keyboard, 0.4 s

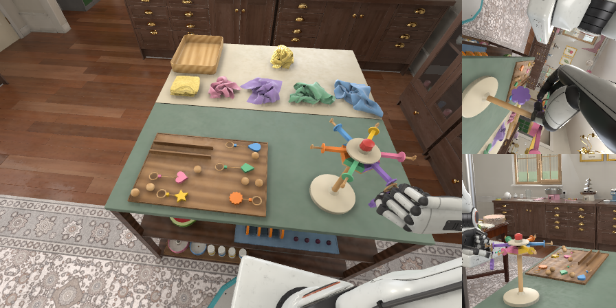R 438 581 320, -35 36 86, -92 1 -38, 0, tips 25 51 155, 26 79 156, 9 64 88, -15 61 80, -31 60 73. Base. Camera 1588, 0 79 62, 100 0 0

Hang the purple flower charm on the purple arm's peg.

> z4 thumb 0 -7 2 index -1 7 2
